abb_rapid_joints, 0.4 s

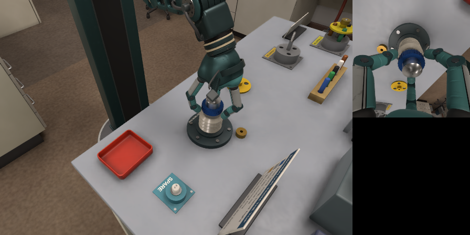R joints 6 23 79 6 -67 169, 558 -40 101, -7 -1 -100, -99 -7 7, 58, tips 0 -38 152, 32 19 153, -32 19 153. Torso joints 835. Base. Camera 831 -360 516, -53 40 -74, 62 79 -2
MoveAbsJ [5.9,22.5,79.3,6.4,-66.6,169.2], vmax, fine, tool0;
g_MoveTo 58.4;
Set_thumb [0.0,-37.8,152.5];
Set_index [32.3,18.7,152.7];
Set_middle [-32.4,18.7,152.7];
Set_torso [834.9];
Set_base [0.0,0.0,0.0];

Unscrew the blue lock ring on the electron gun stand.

MoveAbsJ [6.0,22.6,79.8,6.9,-67.3,168.4], vmax, fine, tool0;
g_MoveTo 36.6;
Set_thumb [0.0,-29.8,152.4];
Set_index [26.9,15.8,152.8];
Set_middle [-29.5,17.6,152.8];
Set_base [0.1,0.0,0.0];
